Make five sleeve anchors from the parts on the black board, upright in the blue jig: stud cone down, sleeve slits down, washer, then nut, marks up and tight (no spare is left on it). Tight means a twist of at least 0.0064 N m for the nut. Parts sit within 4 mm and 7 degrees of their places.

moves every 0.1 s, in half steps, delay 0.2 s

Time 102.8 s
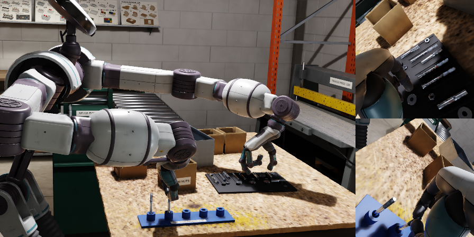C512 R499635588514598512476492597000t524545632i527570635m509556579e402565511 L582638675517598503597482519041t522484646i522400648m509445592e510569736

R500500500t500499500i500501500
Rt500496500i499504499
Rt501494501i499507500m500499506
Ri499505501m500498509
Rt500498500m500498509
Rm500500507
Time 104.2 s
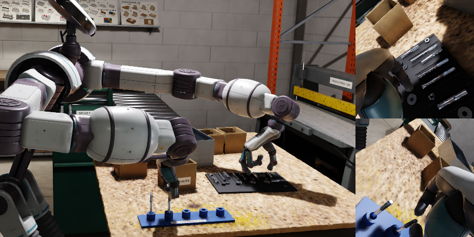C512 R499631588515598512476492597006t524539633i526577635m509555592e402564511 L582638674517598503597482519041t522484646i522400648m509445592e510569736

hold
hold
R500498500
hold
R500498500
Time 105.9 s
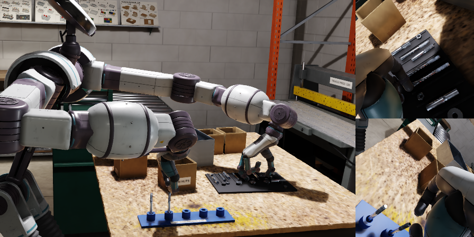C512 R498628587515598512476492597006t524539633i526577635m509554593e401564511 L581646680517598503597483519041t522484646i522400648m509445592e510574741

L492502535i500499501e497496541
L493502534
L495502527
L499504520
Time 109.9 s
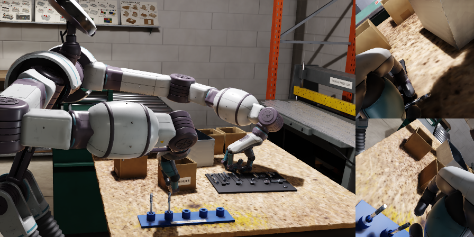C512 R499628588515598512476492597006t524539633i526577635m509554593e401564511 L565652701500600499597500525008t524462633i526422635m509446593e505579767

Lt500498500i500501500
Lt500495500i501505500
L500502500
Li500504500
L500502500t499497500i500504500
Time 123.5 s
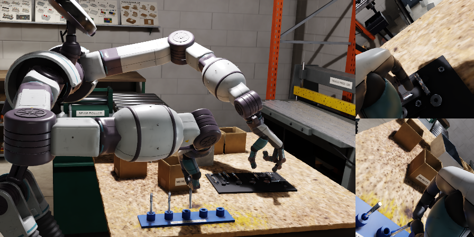C512 R514627591515598511477493597000t524546632i527568635m509555579e417571514 L587638680483598496403482482041t521484647i522400648m508446593e505534761

hold
hold
R497500500
R493500498503500500500
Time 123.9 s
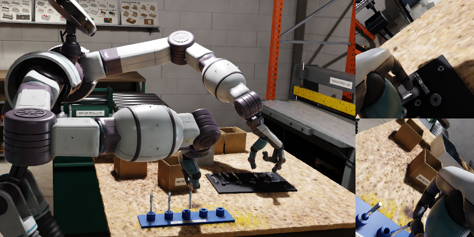C512 R514627591515598511477493597000t524546632i527568635m509555579e417571514 L587638680483598496403482482041t521484647i522400648m508446593e505534761

R489500497
R489500497501498501500
R490502498501498501500
R496506498
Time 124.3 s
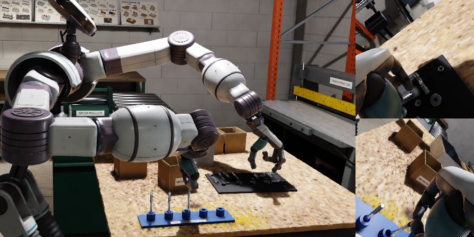C512 R513627591514598512477491597000t524546632i527568635m509555579e415570513 L587638680483598496403482482041t521484647i522400648m508446593e505534761

R499510499
R499510499
R499508499
R500506500
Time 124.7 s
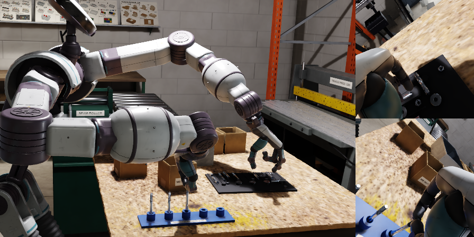C512 R512629591514598513476491597000t524546632i527568635m509555579e414570513 L587638680483598496403482482041t521484647i522400648m508446593e505534761

R500506500
R500506500
R500508500
R500510500
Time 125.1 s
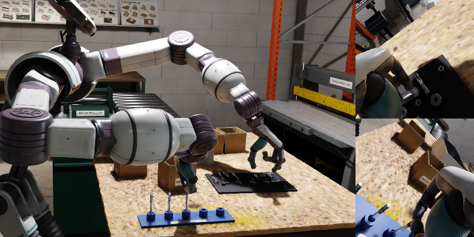C512 R511630590514598513476491597000t524546632i527568635m509555579e414570513 L587638680483598496403482482041t521484647i522400648m508446593e505534761

R500512500
R500512500
R500510500
R500508500
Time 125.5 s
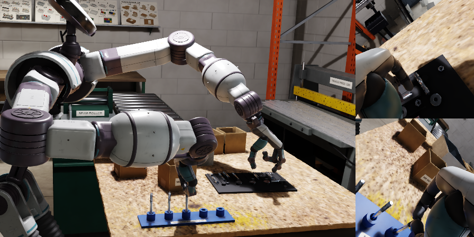C512 R512632590514598513476491597000t524546632i527568635m509555579e415571513 L587638680483598496403482482041t521484647i522400648m508446593e505534761

R500506500
R500506500
R500504500
R500504500
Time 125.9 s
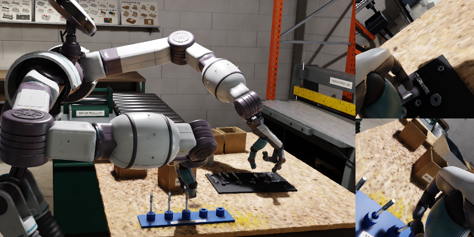C512 R512634590514598513476491597000t524546632i527568635m509555579e415571513 L587638680483598496403482482041t521484647i522400648m508446593e505534761

R500504500
R500504500
R500504500
hold
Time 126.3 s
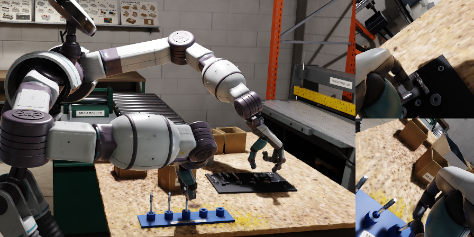C512 R512635590514598513476491597000t524546632i527568635m509555579e415571513 L587638680483598496403482482041t521484647i522400648m508446593e505534761

R500500500
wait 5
Rt502507497
Rt501503499i500497499
Rt500499500i500499500
Ri500501500
Rt500499500
Ri500501500
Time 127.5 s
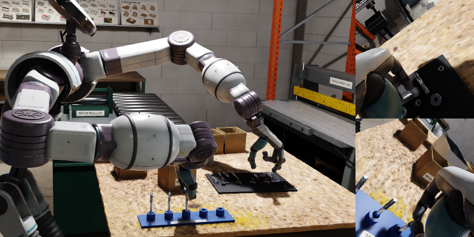C512 R512635591514598513476491597000t523544632i527569635m509555579e415571513 L587638680483598496403482482041t521484647i522400648m508446593e505534761

Rt500499500i500502500
Rt500494500i499506499m500500501
Rt501492501i499508499m500499507
Rt500495501i499506500m500498509
Rt501500501i500502501m500499509
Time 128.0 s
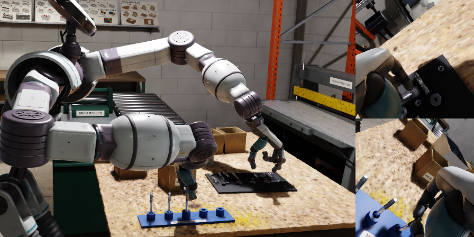C512 R512635590514598513476491597003t523541632i527574635m509555580e415572513 L587638680483598496403482482041t521484647i522400648m508446593e505534761

Rt500502500m500500507
hold
R500496500
R500492500
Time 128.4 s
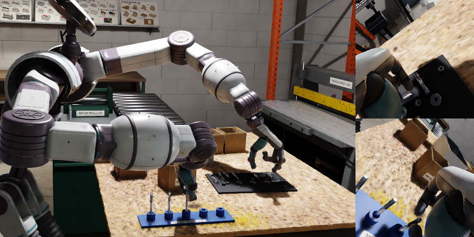C512 R512635590514598513476491597007t524539633i526577635m509554590e415572513 L587638680483598496403482482041t521484647i522400648m508446593e505534761

R500478500
R500462500m500500501
R500462500
hold
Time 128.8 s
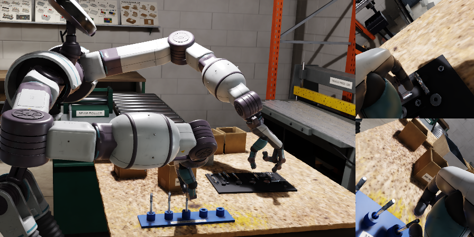C512 R512632590514598513476491597006t524539633i527577636m509554592e414571513 L587638680483598496403482482041t521484647i522400648m508446593e505534761

R500498500501500501500
hold
hold
L500512500
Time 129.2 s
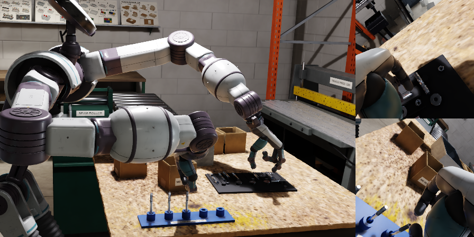C512 R512628590514598513476490597006t524540633i527577636m509554593e414570513 L587638680483598496403482482041t521484647i522400648m508446593e505534761

L500528503
L500540503
L503538503
L501524504
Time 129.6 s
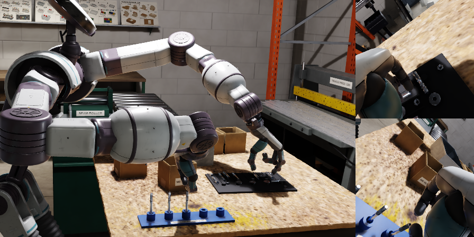C512 R511628590513598513476490597006t524540633i527577636m509554593e414570513 L587642680482598496403482482041t521484647i522400648m508446593e505537761

L498510513e498496504
L494502525e494490517
L492502538e493504534
L492502544e491522552
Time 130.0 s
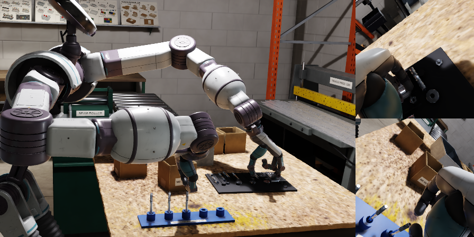C512 R512628590513598513476490597006t524540633i527577636m509554593e414570513 L587646682483598496403482482041t521484647i522400648m508446593e505537762

L493502545e490522553
L495502538
L496502525i499499501
L495502513
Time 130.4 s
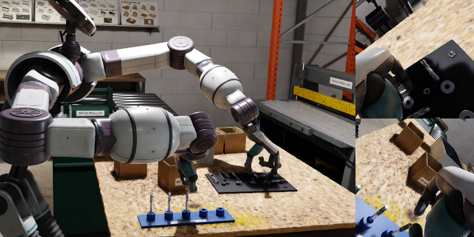C512 R512628591513598513476490597006t524540633i527577636m509554593e414570513 L586646691483598496403483482041t521484647i522400647m508446593e503540772

L498502504
R500500500 L501500499
L502498496
L502490496
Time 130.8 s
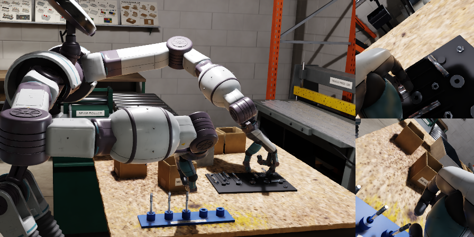C512 R511628590514598513476490597006t524540633i527577636m509554593e414570513 L585646693483599496403483482041t521484647i522400648m508446593e503540774

L502478496
L500476497
hold
hold
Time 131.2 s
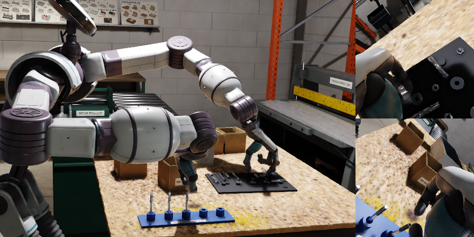C512 R512628591513598513476490597006t524540633i527577636m509554593e414570513 L585643693483598496403482482041t521484647i521400648m508446593e502539774

hold
L501498501t501500499i500500499
L501482507501500499500t502496494i501504494
L502468517502500496500t503493488i503507488e490474512
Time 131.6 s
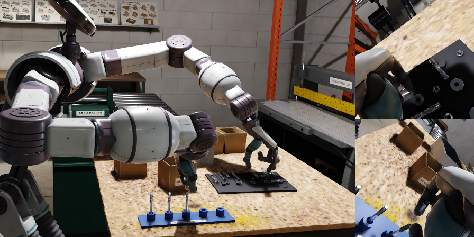C512 R512628591513598513476490597006t524540633i527577636m509554593e414570513 L585642692483598496403482482041t521484647i521400648m508446593e502539774

L509472541502500487500t502491489i503509489
L516488564503500483500t501490493i502509493
L519500573502500484500t500490497i501509498
L519502564503500486500i501510500e482496539
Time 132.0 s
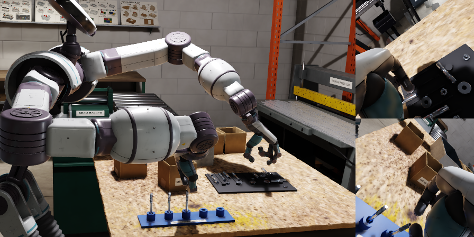C512 R512628590514598514476490597006t524540633i527577636m509554593e414570513 L586637696487599497403487482030t524477636i524408637m508446593e500535777

L513508543503500489500t500496500i500505500e488504528
L505510520502500490500t501496500i501505500e494518522
L501510507t500498500i500501499
Lt501501499i501505498m500500499
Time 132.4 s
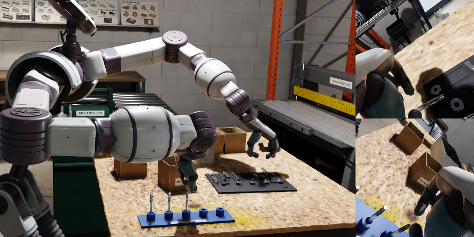C512 R512628591514598513476490597006t524540633i527577636m509554593e414570513 L590638710498600499402498482014t524467633i526418635m508446593e496536787

Lt500502500i500501500m501500500
Lt500498500i500501501
Lt500496500m500500501
Lt500499500i500501500
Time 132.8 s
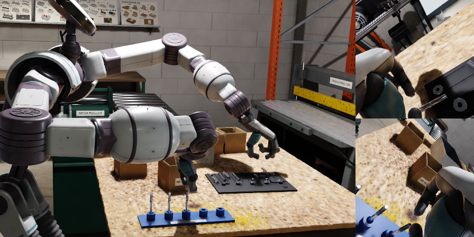C512 R512628590513598513476490597006t524540633i527577636m509554593e414570513 L591639711500600499402500481012t525466633i526422634m508446592e496537788

L503506497t500495498i501506497m500500498
L507518496500502500500t500498500i500501500m500499500
L510530493t500498499i500502499m500500499
L512538492500504500500t500501501i500497501m500500501
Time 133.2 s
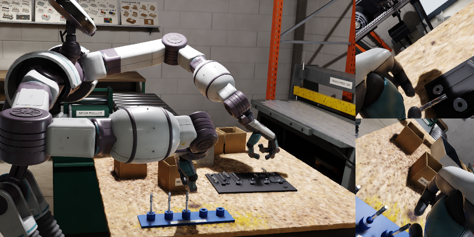C512 R511628590514598513476490597006t524540633i527577636m509554593e414570513 L591640710500600499402500481006t524462632i527425634m509446592e497538787

L510538493i500498501
L506534497e507516490
L503526497
L499518499
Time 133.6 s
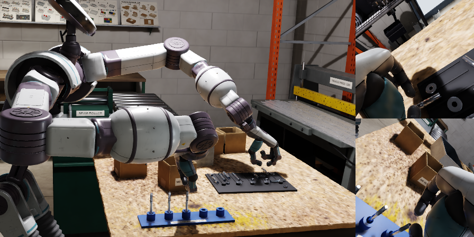C512 R512628590513598513476490597006t524540633i527577636m509554593e414570513 L593647709499600499401499484007t524462633i527422635m509446593e499543784

L499512499
L500506500
L500504500
L500502500
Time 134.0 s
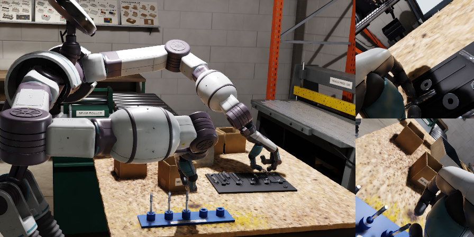C512 R511628590514598513476490597006t524540633i527577636m509554593e414570513 L593651709500600499401499484008t524462633i527422635m509446593e500545784

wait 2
Lt500496500i500503500
Lt500494500i500505500
hold
Li501505500
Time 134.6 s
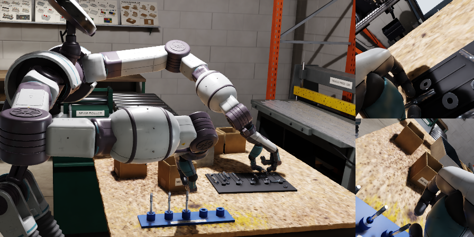C512 R511628590513598513476490597006t524540633i527577636m509554593e414570513 L593651709500600499401500484003t524459633i527425635m509446593e500545784

Lt500498500i501504500
Lt500498500i501504500
Lt500501500i499500500
Lt500499499i500501499m500500498
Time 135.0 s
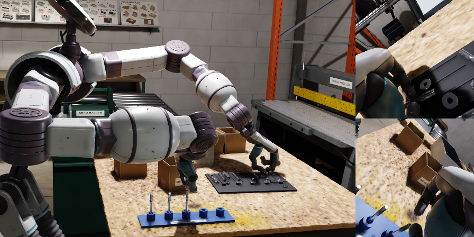C512 R511628591513598513476490597006t524540633i527577636m509554593e414570513 L593651709500600499401500484000t524456633i528430635m509446593e500545784

Lt500498498i500502499m500501496
L501502501t500496498i500503499
Lt500497499m500500496
L500502500m500500496
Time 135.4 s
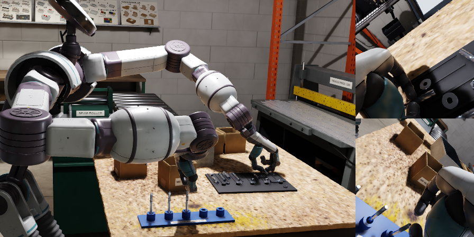C512 R512628590513598513476490597006t524540633i527577636m509554593e414570513 L593651709500600499401500484000t524456632i527430635m509446590e500545784

Lt501497499i501503499m500500496
Lm500500496
Lm500500496
hold
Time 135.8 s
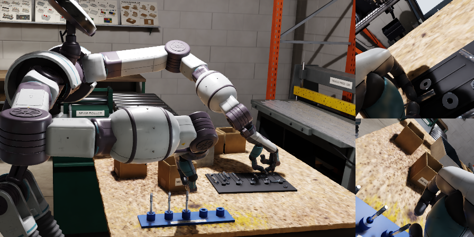C512 R511628591513598513476490597006t524540633i527577636m509554593e414570513 L593651709500600499401500484000t524455632i528430635m509446584e500545784

Lm500499497
hold
hold
R503474503 L500498500m500499498
R507450507503502497500 L500492500
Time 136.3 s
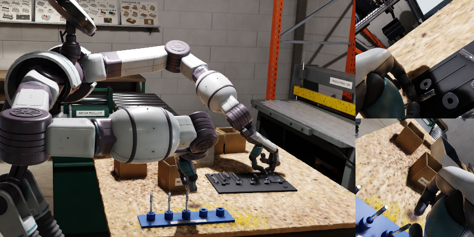C512 R511628590513598513476490597006t524540633i527577636m509554593e414570513 L593651709500600499401500483000t525455632i528430635m509445580e500545784

R523434530509504492500 L500484500
R541434555514504489500 L500476500
R556440577519504488500 L500462497
R564448586519506488500e560516517 L497446494497502500500e490468510
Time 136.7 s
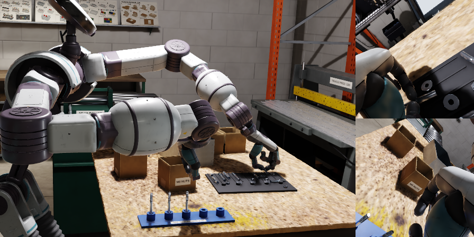C512 R516615597518597519478486596006t524540633i527577636m509554593e417570514 L593648709500600499401500484000t525455632i528430635m509444579e499544784

R567452588516506488500e566516520 L486424480489508500500e479460525
R565452590515506486500e570518525 L474406467480516499500e469462540
R565454593516506488500e571520529 L463398455472522499500e463470554
R565454593517506486500e571518532 L461404449463526502500e463486560
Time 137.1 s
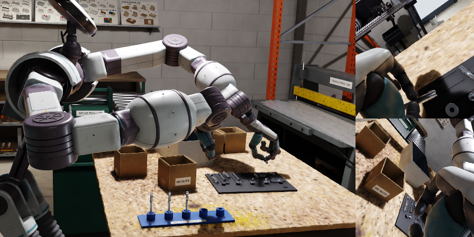C512 R531605615527592528480477595006t524540633i527577636m509554593e432574518 L591633704500600492401499489000t525455632i528430635m509444578e495536790

R566456591516506488500e571518535 L459426445455530504500e467510561
R569458591515506486500e572518539 L462448445450534508500
R569458591515506486500e569516542 L462464445449536510500
R565458587516504488500e565514543 L466468447447536511500
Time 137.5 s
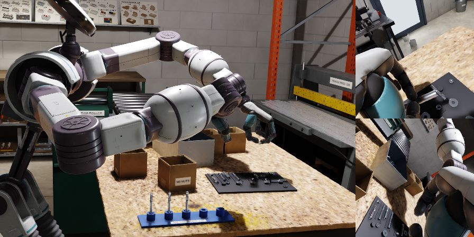C512 R545595635535586537481468593006t524540633i527577636m509554593e447578526 L581616692493593465401497511000t525455632i528430635m509444578e489537801

R556462577514504489500e557512540 L465470445447534514500
R546470564512504489500e548510534 L466472444447534517500
R537478548510504490500 L466474444448534521500
R527484532507504493500 L469476447451534524500
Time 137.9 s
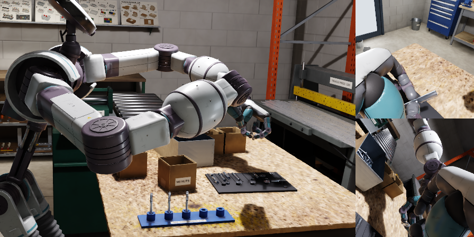C512 R557586652542579544481461590006t524540633i527577636m509554593e461580535 L573609679473575439407497537000t525455632i528430635m509444578e488555807

R514488517 L473474451458530523500
L476482457465526519500
L481486465473520515500
L485492475478514512500
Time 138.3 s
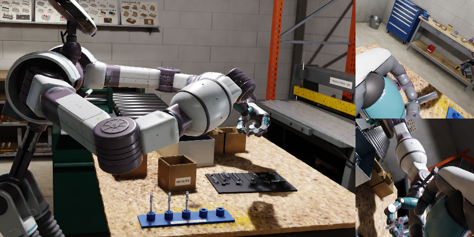C512 R561584657545577545482459589006t524540633i527577636m509554593e464581538 L566603668449550430418497557000t525455632i528430635m509444578e490578801

L493496487i500504498
L499502496
hold
L500502500499502501500
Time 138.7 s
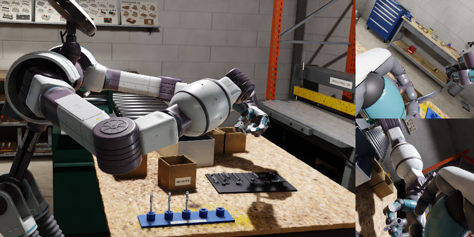C512 R561584656545577545482458589006t524540633i527577636m509554593e464581537 L564601665443541429422498562000t525455633i527431635m509444578e491585797

hold
hold
hold
hold
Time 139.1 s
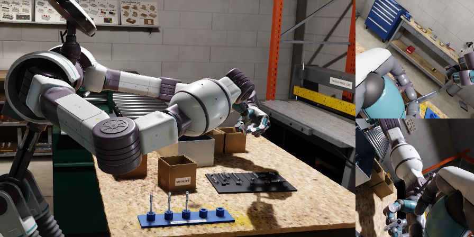C512 R561584656545577545482458589006t524540633i527577636m509554593e464581537 L564601665442540429422498563000t525455633i527431635m509444578e492585797

R497516506507498496500
R495532513512498492500
R498544518513498491500
R502538520512500492500
R506536519e498524507
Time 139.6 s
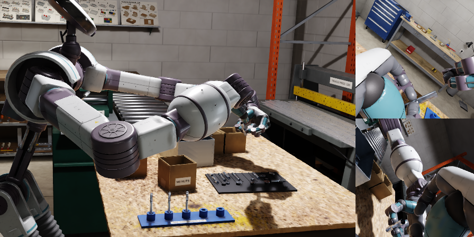C512 R560588658548573550479455587006t524540633i527577636m509554593e462587537 L564601665442540429422498563000t525455633i527431635m509444578e492585797

R507526516e505510509 L499500501
R504514510e505504506
R501508504
hold
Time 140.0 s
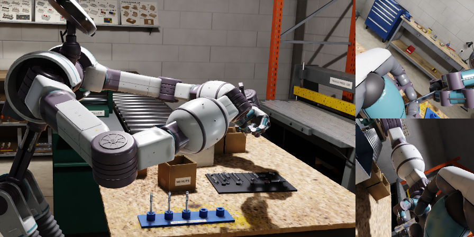C512 R562594662550569552478452585006t524540633i527577636m509554593e462591539 L564601665442540429422498563000t525455633i527431635m509444578e492585797

hold
R499502499t500501500i500498500
R497504500t500504500i500495500
Ri500495500
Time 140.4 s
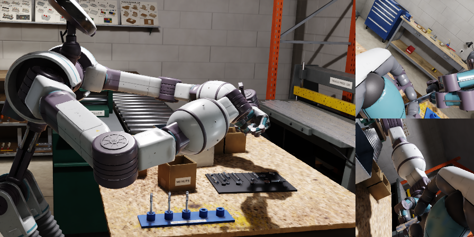C512 R562595662550569552478452585006t524540633i527577636m509554593e462591539 L564601665442540429422498563000t525455633i527431635m509444578e492585797

Rt500504500i501495500
Rt500503500i501495500
Rt500499500i500499500
Rt500502498i500497498m500500498
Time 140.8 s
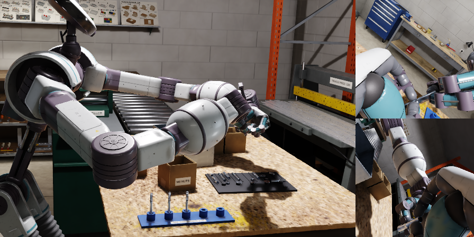C512 R561595662550569552478452585000t524543633i527572636m509554593e462591539 L564601665442540429422498563000t525455633i527431635m509444578e492585797

Rt501505497i501495496m500499496
Rt501507496i501493496 Lt500498500i501503499
Rm500500496 Lt500499500i500501500
Rt501508497i501493497m500500496 Lt500501500i500499500
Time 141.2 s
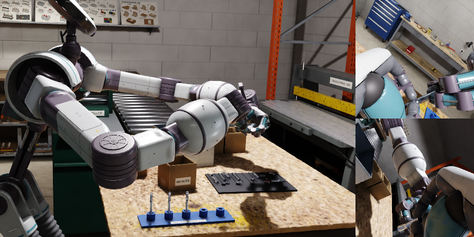C512 R561595662550569552478452585000t524544633i527570635m509553590e462591539 L564601665442540429422498563000t525456633i527431635m509444578e492585797

Rm500500496
Rm500500496 Li500499499
Rm500500496 Lt500502500i500499500
Lt500504500i499497500
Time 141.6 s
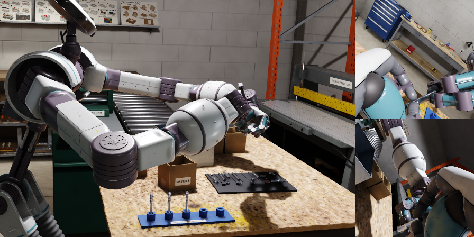C512 R561595662550569552478452585000t524545632i527570635m509553586e462591539 L564601665442540429422498563000t525456633i527430635m509444578e492585797

Rm500500497 Lt500507500i499492500m500501504
Lt500509501i499489500m500500507
Ri501492496m500501498 Lt500510500i499488500m500499509
Lt499511500i498489500m500500508
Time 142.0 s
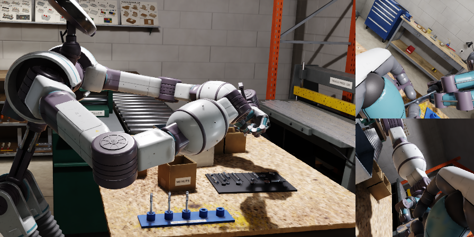C512 R561595662550569552478452585000t524545632i527570635m509553581e462591539 L564601665442540429422498563007t525462633i526424635m509445581e492585797

Rm500502499 Lt499510502i498489501m500501506
Lt497512509i498489506m500501504
Lt496511514i497491510m500500503
Lt496506511i497493511
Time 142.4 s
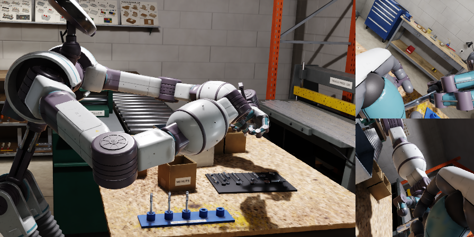C512 R561595662550569552478452585000t524545632i527570635m509555579e462591539 L564601665442540429422498563027t524475635i524409636m509446591e492585797

Lt499503504
hold
hold
Lt501501500
